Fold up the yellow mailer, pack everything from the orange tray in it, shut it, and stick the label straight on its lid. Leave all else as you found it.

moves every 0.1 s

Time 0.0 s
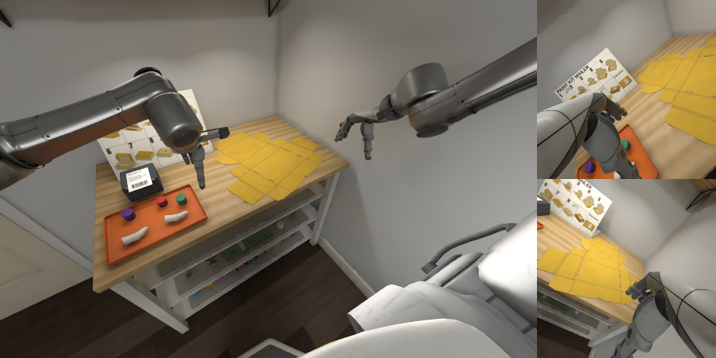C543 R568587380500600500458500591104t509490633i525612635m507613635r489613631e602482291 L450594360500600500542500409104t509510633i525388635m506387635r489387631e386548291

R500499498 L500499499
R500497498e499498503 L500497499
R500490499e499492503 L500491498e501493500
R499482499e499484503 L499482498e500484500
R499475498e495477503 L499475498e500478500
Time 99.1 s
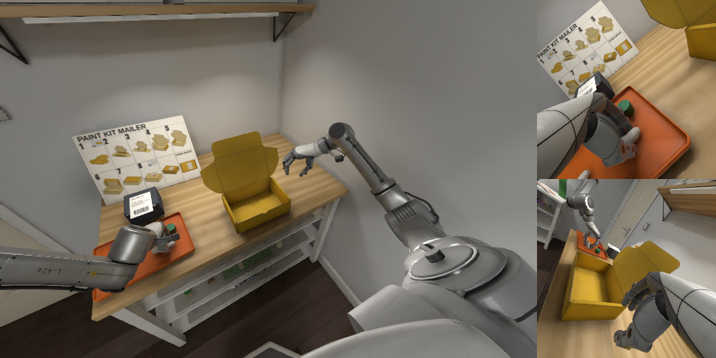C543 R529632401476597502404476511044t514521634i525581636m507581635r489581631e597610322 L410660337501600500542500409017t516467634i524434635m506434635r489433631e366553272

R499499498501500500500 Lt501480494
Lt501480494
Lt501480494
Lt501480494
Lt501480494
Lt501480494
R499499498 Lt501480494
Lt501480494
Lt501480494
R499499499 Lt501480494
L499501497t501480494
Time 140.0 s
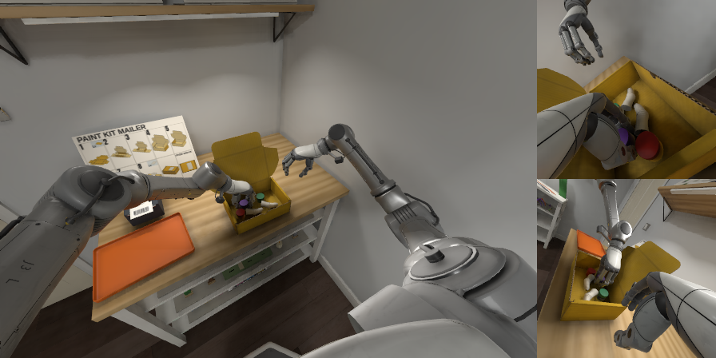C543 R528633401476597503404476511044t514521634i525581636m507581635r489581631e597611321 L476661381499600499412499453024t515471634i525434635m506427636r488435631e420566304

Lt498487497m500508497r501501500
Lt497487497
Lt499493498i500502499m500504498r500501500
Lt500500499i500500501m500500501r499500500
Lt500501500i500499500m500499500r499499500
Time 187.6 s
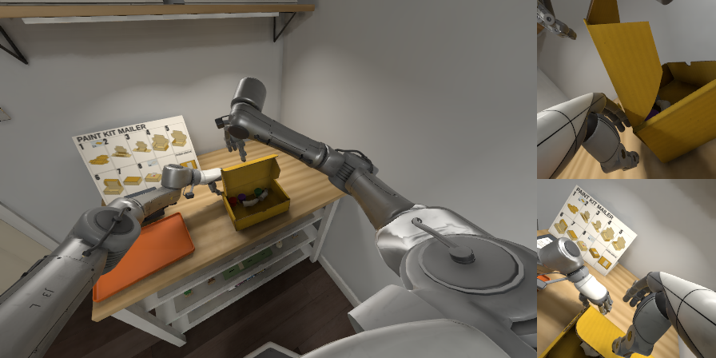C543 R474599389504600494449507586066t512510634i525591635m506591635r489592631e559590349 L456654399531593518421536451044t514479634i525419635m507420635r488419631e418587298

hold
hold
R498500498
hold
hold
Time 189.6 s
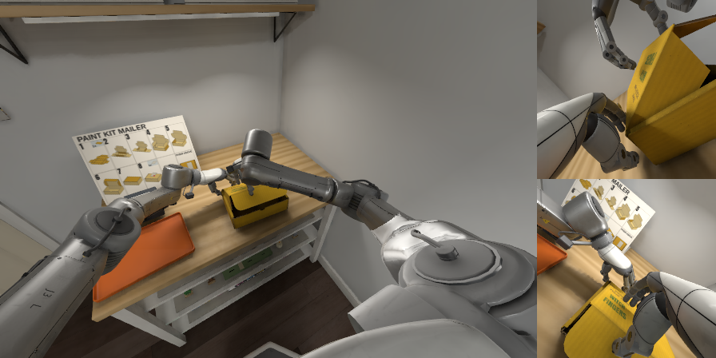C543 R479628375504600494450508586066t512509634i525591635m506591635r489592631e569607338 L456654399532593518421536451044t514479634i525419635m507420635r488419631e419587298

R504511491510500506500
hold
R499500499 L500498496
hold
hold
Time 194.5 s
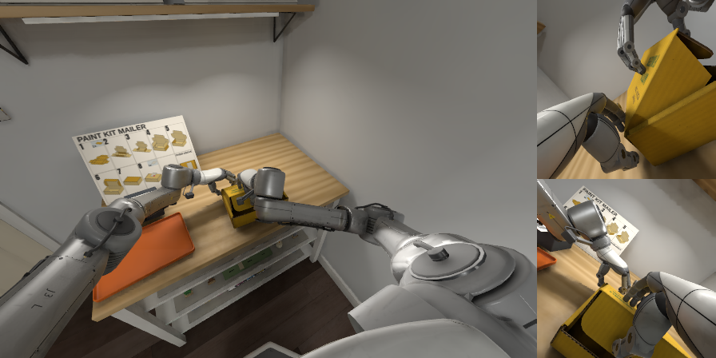C543 R480635374490598518454479586068t512507633i525592635m506592635r489592631e580618325 L456654399531593518421536451044t514479634i525420635m507420635r488419631e419587298

R499509498505500503500t501506500
R500508496t501507500m501500500
Rt501508500
Rt501509500 Li500499500
Rt501509501m500499500
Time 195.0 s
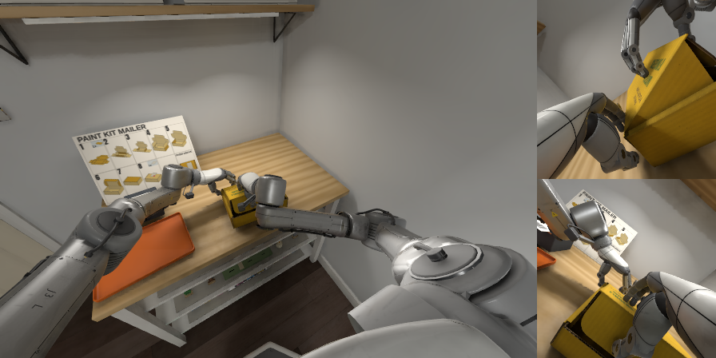C543 R480637373487596523454473585069t512507633i525592635m507593635r489592631e581620322 L456654399531593518421536451044t514479634i524420635m507420635r488419631e419587298

Rt502510501i500499500 Li501499500
Rm500498500
Rt501506500m500499500r500498500
R499501499501500500500t500507500i500496500m500498500r500495500
R500505496505500503500t500508500i500495500r500495500
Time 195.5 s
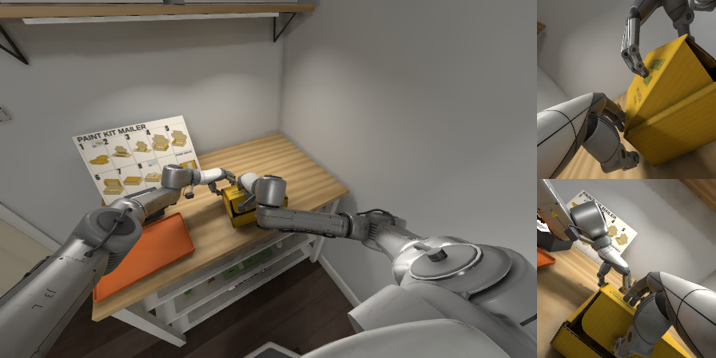C543 R480637373487596525454472585067t512508634i525591635m507592635r489589631e581621322 L456654399532593518421536451044t514479634i524419635m507420635r488419631e419587298

R501509493508501505500t500508500i500496500
R501508491502501501500t500508500 Li501500500
R499505492493500496500t500508500i500496500m500498500r500499500
R497502494487499493500t500507500m500497500
R498502495485500492500t500505500r500499500
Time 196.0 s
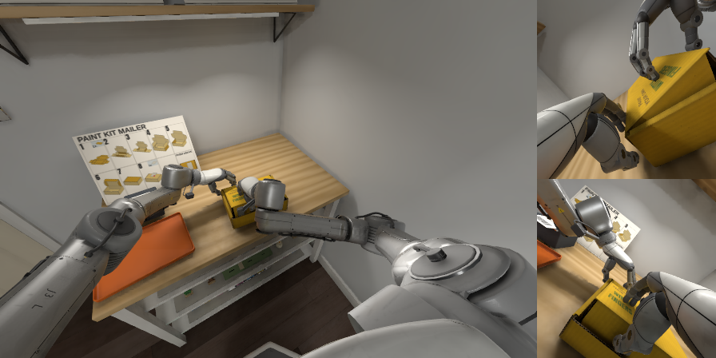C543 R480640371489597521455476586061t513514634i525590635m506592635r489587632e581622320 L456654399532593518421536451044t514479634i525420635m507420635r488419631e419587299

R499502496485500491500t500503499i500496500m500496500r500497500
R499504497485500491500t499496500i500501500m500498500r500504500
R499507498485500491500t499494500i500503500m500499500r500506500e485487518
R499507499487500493500i500504500m500501500r500506500 Li499500500
R500504500493500496500i500502500
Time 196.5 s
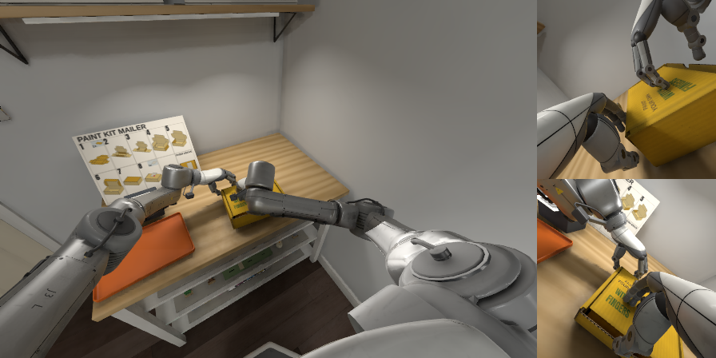C543 R480644369503600494453507588065t512511634i525591635m506592635r489592632e574617329 L456654399531593518421536451044t514479634i525419635m507420635r488419631e419587298

hold
hold
R500499499
Rm500499500
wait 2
Rm500499501
hold
R499500499499500499500
R499502499497500499500
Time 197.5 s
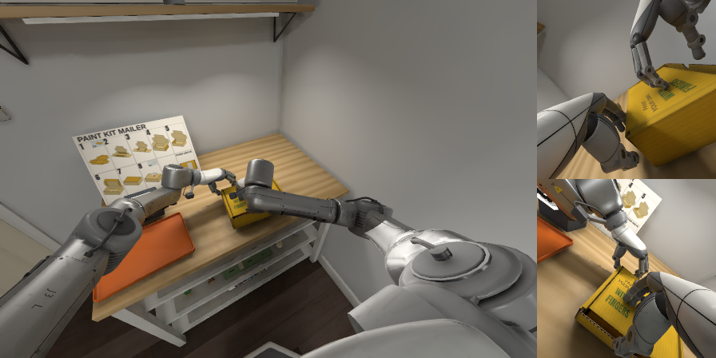C543 R480643369504600493453508588065t512510634i525592635m506591636r489592632e573616329 L456654399531593518421536451044t514479634i524419635m507420635r488419631e419587298

hold
hold
hold
Rm500501500
Le505506499
Ri500499500m500499500 Lt500499500e508510498
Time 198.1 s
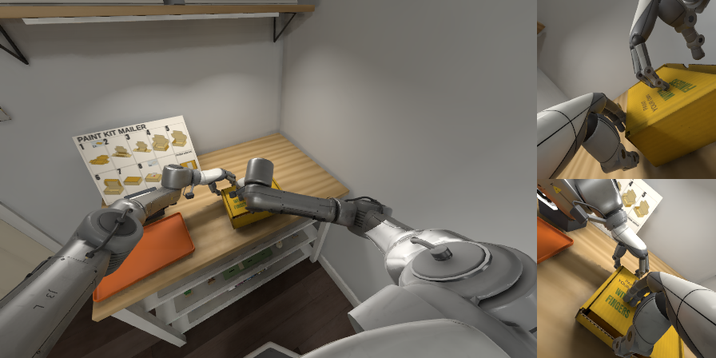C543 R480643369504600492453509588065t512510634i525592635m506591635r489592632e573616330 L456654399531593518421536451044t514479634i524419635m507420635r488419631e420588298

R500498498t501504500i500495500m500496500r500496500 L500495498t501495500i500504500m500504500r500504500e509506500
R500492498t501507500i500492500m500492500r500493500 L497489502t501494500i500505500m500505500r500505500e507493505
R500486499t502510500i500489500m500490500r500490500 L495484504i500505500m500505500r500505500e502481508
R501480500t501509500i500495500m500495500r500495500 L489477503t500494499m500501500e494474508
R501474500t501503500i500495500m500495500r500495500 L481466500t500499500i500501500m500501500r500501500e479466506
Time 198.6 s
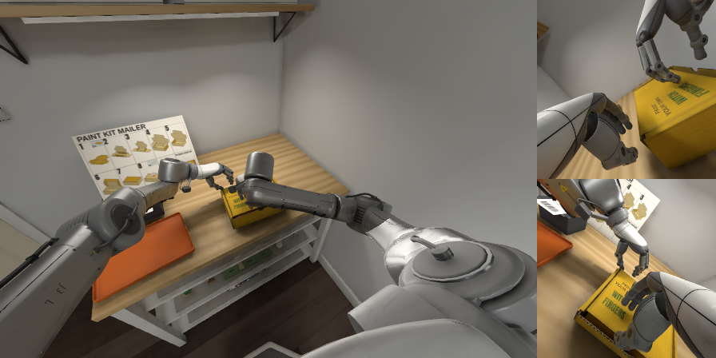C543 R481638369504599491453510588045t514521634i525582635m506581635r489583632e572614331 L453648402531593518421536451031t515472634i524425635m507425635r488425631e421583300

R503472502500498499500t500503500 L475460495500498500500e460454501
R507477505500495499500t500505499i500496500r500497500 L474463487501495500500e442451490
R511483508499493499500t500499500i500499500 L476469482503493499500e442459484
R515489512499490500500t500499500i500501500 L475478476504487498500e436476469
R519493515499487499500t500499500i500501500 L475489470506480498500e429504453
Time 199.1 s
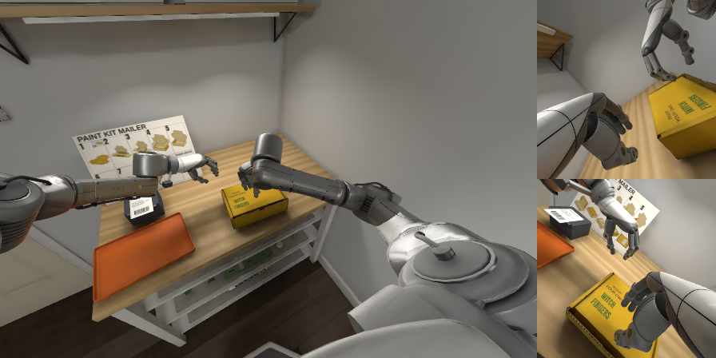C543 R486629373506599491443511581041t514522634i525579635m506579635r489579632e577607335 L440633395529592527429539441031t515473634i524425635m507425635r488425631e393560294

R521496517499485499500 L474494465508476498500e430532439
R522496519498484499500 L471495461508474497500e443562429
R525497521498483500500 L467496457509472497500e462585422
R528497523498482500500 L461496454510468498500e482596417
R531497525499481499500 L457496450511465498500e502595418
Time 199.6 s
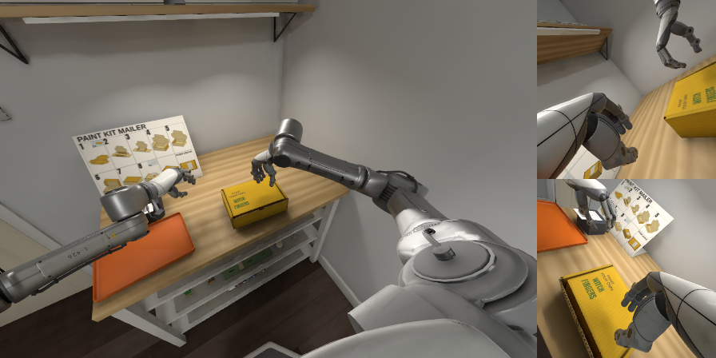C543 R499627385511599490421515560040t514523634i525579635m506579635r489579632e589597336 L423630376512585551467552421031t515473634i524425635m507425635r488425631e366590258

R532496527499479499500 L456498448511463497500e519587424
R533496528498479499500 L455499448512462497500e531577432
R533496528498479499500 L458500451512462497500e540567445
R533497528498479499500 L463502457512461498500e548559460
R531497526498480499500 L467507466510466498500e547546475
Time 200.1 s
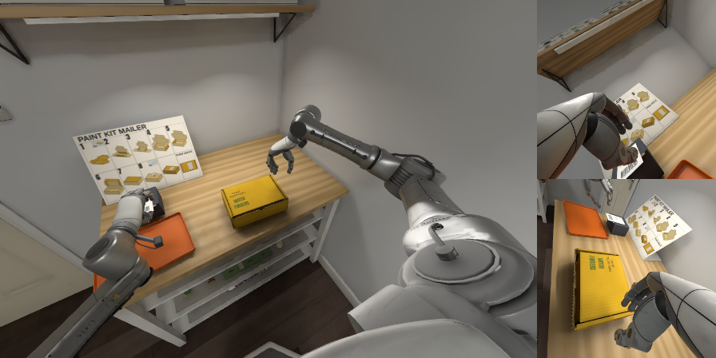C543 R515626398516598492406518530040t514523634i525579635m506579635r489579632e595587339 L401628355481575564516566427031t515473634i524425635m507425635r488425631e379626226

R527496523499482499500 L471516479507476499500e534529483
R521497518499485498500 L475525492504487500500
R514497512500489499500 L481531505
R508498506500494499500 L488527510
R505498502 L495515506500499500500
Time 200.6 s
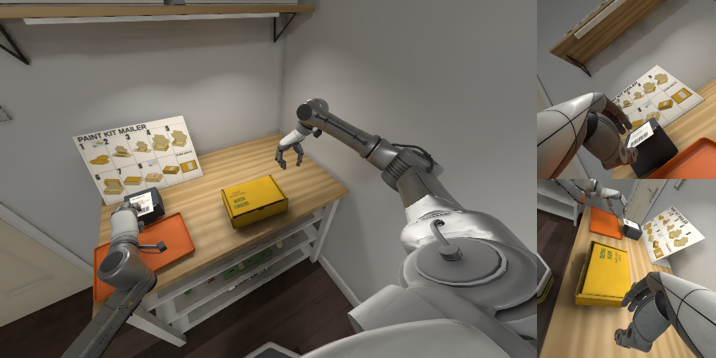C543 R525626406519598494402519506040t514523634i525579635m506579635r489579632e592582341 L388640352467571562533571437031t515473634i524425635m507425635r488425631e390635220

hold
R500498498
hold
L500500499
hold
L500500500
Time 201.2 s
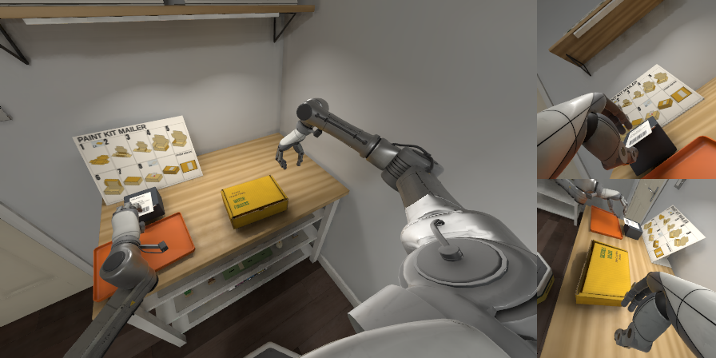C543 R525626406519598494402520507040t514523634i525579635m506579635r489579632e592582342 L388640352467571562533571438031t515473634i524425635m507425635r488425631e391636221

hold
hold
hold
L497506505
L494511512500499500500
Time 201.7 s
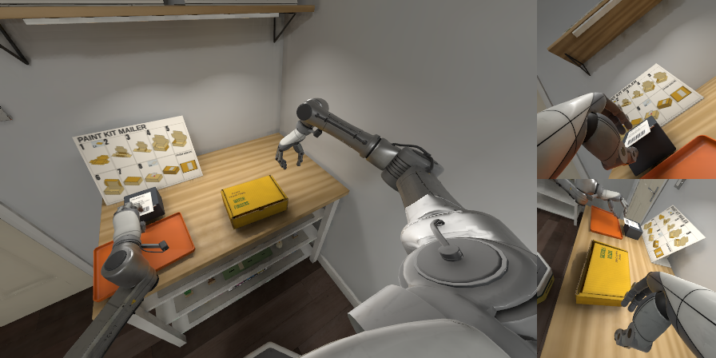C543 R525625407519598494402520507040t514523634i525579635m506579635r489579632e592582342 L387642354466571562533571438031t515473634i524425635m507425635r488425631e391636222

L492511516e503499517
L492507516500499500500e500497517
L491503514e499497516
L492501512e500497514
L495499507e500497510
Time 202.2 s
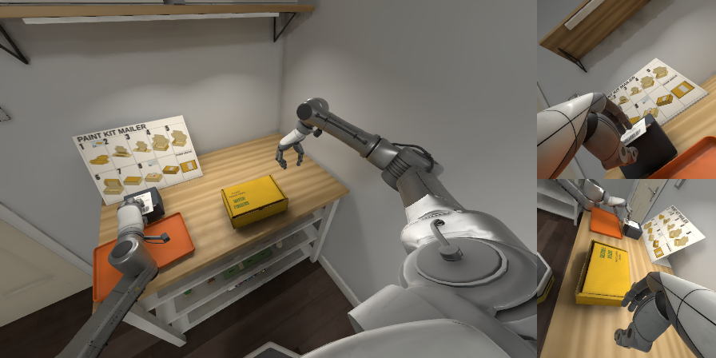C543 R525625406519598494402520507040t514523634i525579635m506579635r489579632e592582341 L383645362465571562534571438031t515473634i524425635m507425635r488425631e392635229

Le500498505
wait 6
Lt501497500i500503500m500503500r500503500
Lt501495500i500505500m500505500r500505500
Lt501495500m500505500
Lt501496500i500505500m500505500r500505500
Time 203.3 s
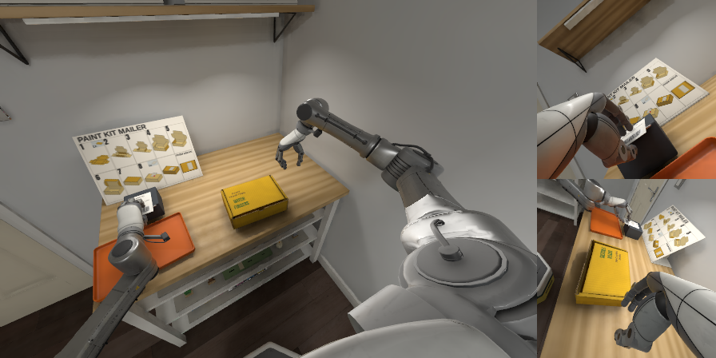C543 R525625406519598494402520507040t514523634i525579635m506579635r489579632e592582341 L383645362465571562534571438023t515468634i524430635m507430635r488429631e392635229

Lt501496500i500505500m500505500r500505500
Lt501496500i500505500m500505500r500505500
Lt501496500i500505500m500505500r500505500
Lt501496500i500505500m500505500r500505500
Lt501496500i500505500m500505500r500505500
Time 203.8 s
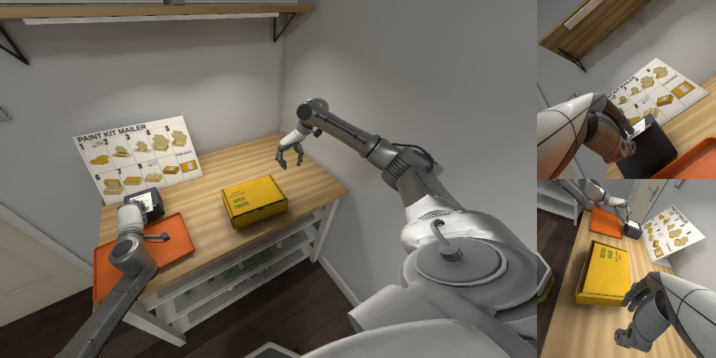C543 R525625406519598494402520507040t514523634i525579635m506579635r489579632e592582341 L383645362465571562534571438009t516462634i524437636m507438635r488437631e392635229

Lt501496500i500506500m500505500r500505500
Lt500498500i500506500m500501500r500505500
L499499499t500498499i500502499m500502499r500506500
Lt501492497i499503498m500503498
Lt501486495i499506497m500504498
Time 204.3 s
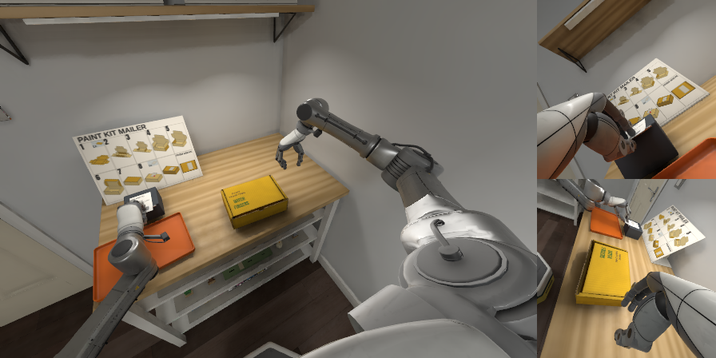C543 R525626406519598494402520507040t514523634i525579635m506579635r489579632e592582341 L383645362465571562534571438004t517461634i525441636m507440635r488445632e391635229

Lt501485495i499507497r500503499
Lt501487496m499505498
Lt501489496r500504498
Lt500489496i498507497r501505498
Lt500489497
Lt500490497
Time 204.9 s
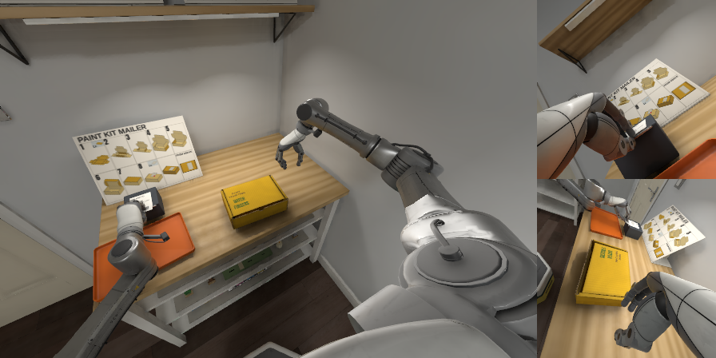C543 R525626407519598494402520507040t514523634i525579635m506579635r489579632e592582342 L383644362465570562533571438000t517458633i524442635m506441635r489444632e391635229

Lt500489497r500504498
Lt500489496
Lt500489496
Lt500489496
Lt500490496
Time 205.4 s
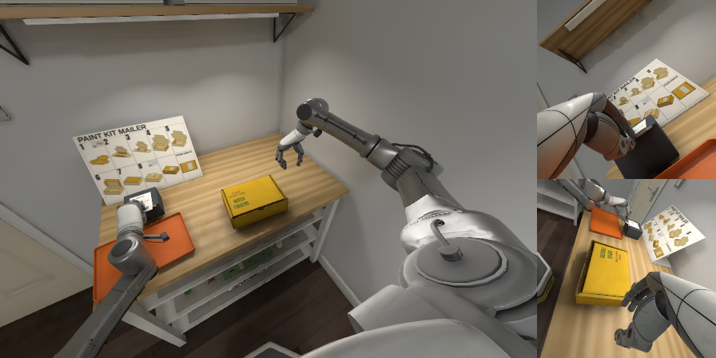C543 R525625407519598494402520507040t514523634i525579635m506579635r489579632e592582342 L383644362465570562533571438000t517458634i524442635m506441635r489444631e391635229

Lt500490496
L500498498t500490497i500506498
L500493498t499490497
L500488498t499490497
L501484498t499490497i499506498
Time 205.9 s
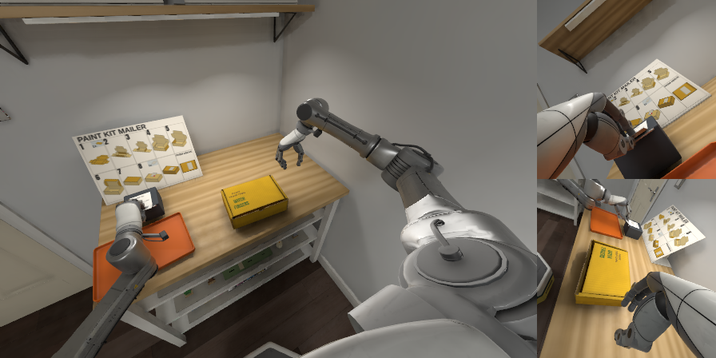C543 R526626406519598494402520507040t514523634i525579635m506579635r489579632e592582341 L383642362465571562534571438000t518456633i525443635m506442635r489446631e391634229

L501482498t499491497i498507498
L500482498t499491497m500504499r500499500
L500477498t498492497r500499501e491493506
L501467497t498492497e488490507
L509461498t498491497i499507497m500504498e491490512
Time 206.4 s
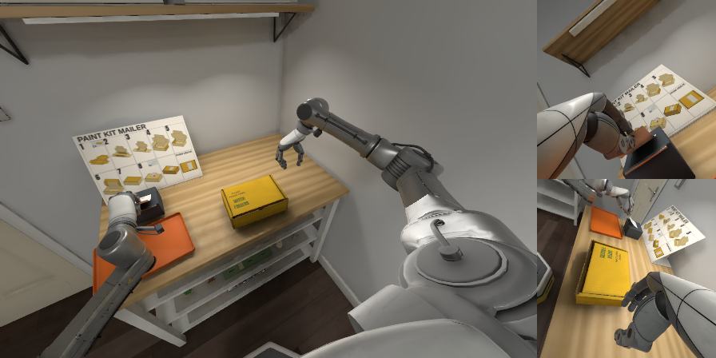C543 R525625406519598494402520507040t514523634i525579635m506579635r489579632e592582341 L383631361466571562534571438000t518456633i524444635m506443635r489447631e387631231

L521462501t498490496r500501500e499493518
L537472506t498490496e511500525
L553485511501501500500t498490496e524506530
L562494514t498490497r500501500e533510532
L566497515501501501500t498490497e538509533
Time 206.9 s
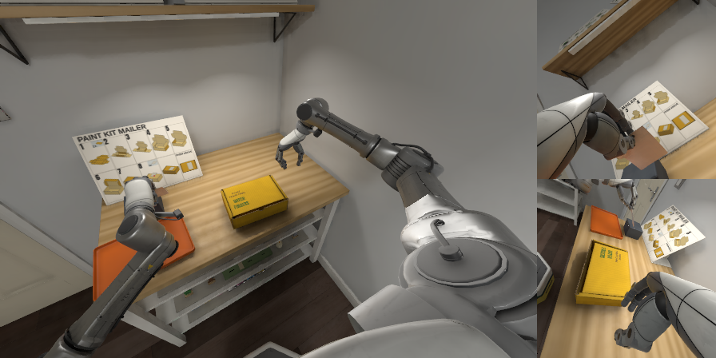C543 R525625406519598494402520507040t514523634i525579635m506579635r489579632e592582341 L404619365466570563534571438000t518456633i524444635m506443635r489448631e394632243

L566497515t498490497e540506532
L565497514501501500500t497490496r500501500e541504531
L565498514500502500500t497490496e532496534
L565498515500502500500t497490496e528490536
L564497515t497491497r500501499e534490534
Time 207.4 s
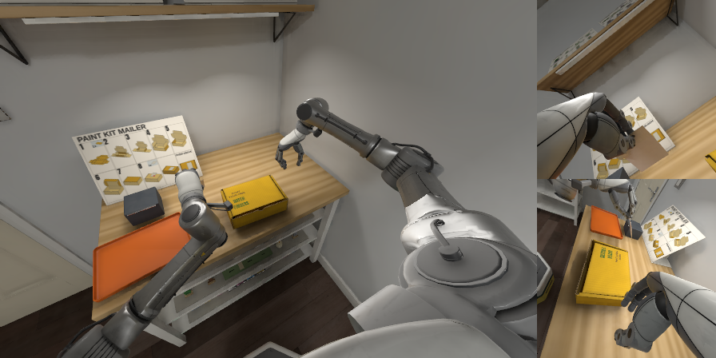C543 R525625406519598494402520507040t514523634i525579635m506579635r489579632e592582341 L438618373466569564532572438000t518456633i524444635m506443635r489449631e413632259

L565497514501501500500t497491497e542493530
L566497514t497491497e545492528
L565496514501502500500t497490496e537482533
L564496514t496490496r500499500e526470539
L559498513500502500500t496490497e521464541
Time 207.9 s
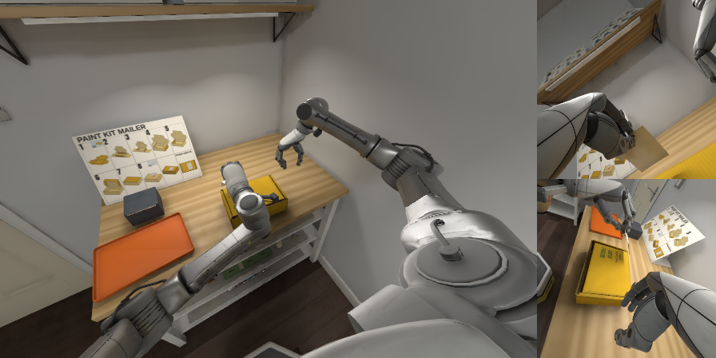C543 R525625406519598494402520507040t514523634i525579635m506579635r489579632e592582341 L471617381467568565530573439000t518456633i524444635m506443635r489450630e432624275

L548504508t496491497e518468533
L533513501t496490497e511477521
L518515497t496490496e504487511
L506508496t496490496m500504498r500499500e501494505
Lt496490496
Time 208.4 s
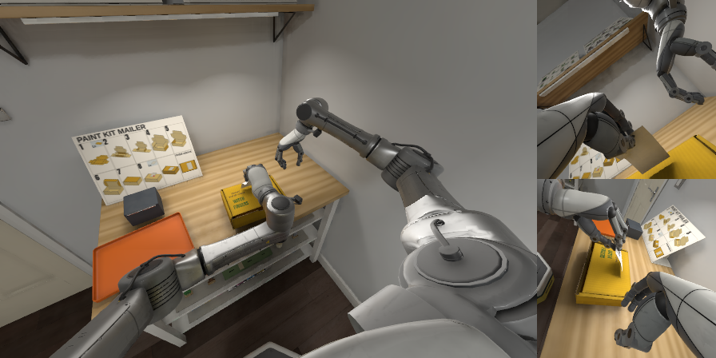C543 R525625406519598494402520507040t514523634i525579635m506579635r489579632e592582341 L487622382467568566529573439000t518456633i524444635m506443635r489449630e437614285

L499499499t495490496
Lt495490497
Lt495490497
R493500496 L500502498t495490496e499498502
R481502492 L499509498t495490496r500499500e496495503
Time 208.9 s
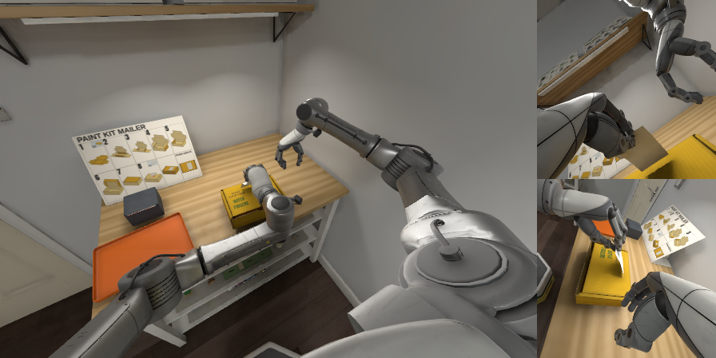C543 R524625406519598494402520507040t514523634i525579635m506579635r489579632e591582341 L487623382468568565530573438000t518456634i524444635m506443635r489448630e437614285

R469503488 L499515496501501500500t495490496i499507498e495494505
R462503485 L501517494t495490496e496493505
R460505482 L503518491t495490496e498494504
R460506482 L504517489t495490496e500494504
R463508483 L504517489t495490496e500495504
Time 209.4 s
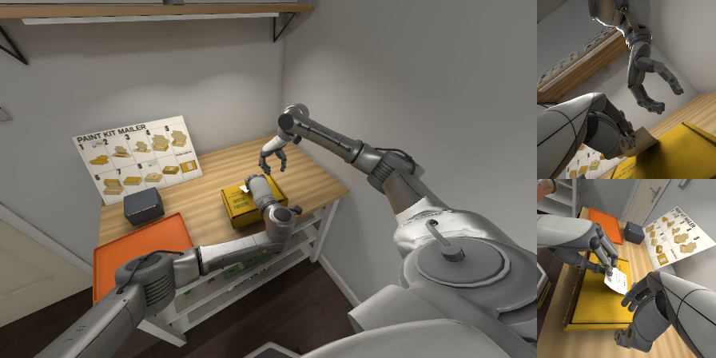C543 R506629399520598494402520507040t514523634i525579635m506579635r489579632e583586344 L488632379468568567529574439000t518456633i525444635m506443635r489447630e435611287

R468510485 L503516491t495490496e501494505
R474513485 L502516492t495490496e502494505
R478516486 L503515493t495490496e503493505
R483518487 L502512494t495489496e503495504
R488516490 L501505496t495489496e502497503
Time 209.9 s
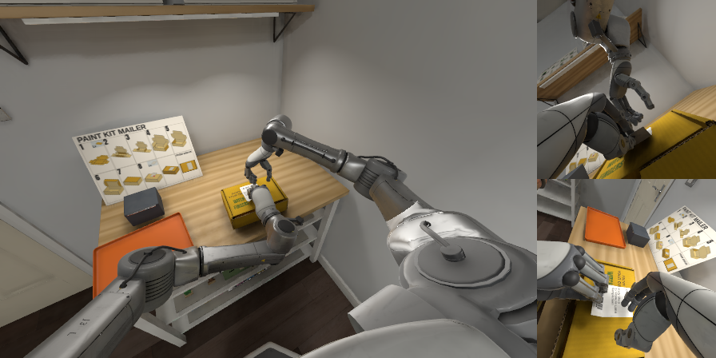C543 R493636393519598494402520507040t514523634i525579635m506579635r489579632e576592344 L490641376468567567529574439000t517456633i525444635m506443635r489447630e435609289

R493513494 Lt495489496
R497512496 Lt495489496
R499512498 Lt495489496
R500513499 Lt495489496
R500509499 Lt495489496
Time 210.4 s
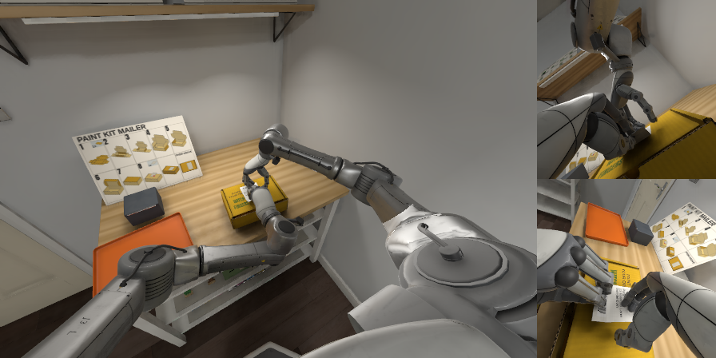C543 R491642392519598494402520507040t514523634i525579635m506578635r489579632e575596342 L490641376468568566529573439000t517456633i525444635m506443635r489447630e435608290

R501507498 Lt495489496
Rm500502501 Lt495489496
Ri500502501m501503501 L500499499t495489496
Ri500503501m501504502 Lt495489496
Lt497495498i499503498m500502499
